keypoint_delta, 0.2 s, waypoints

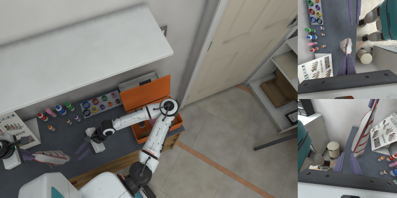R -371 1055 145, -67 62 -41, -52 0 86, 24. L -539 914 119, 0 100 0, 52 0 -86, 2. Base. Camera 1281, 0 91 40, 100 1 0

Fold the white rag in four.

R499504505498498498498498498 L503500499505500498495500502 B500500500
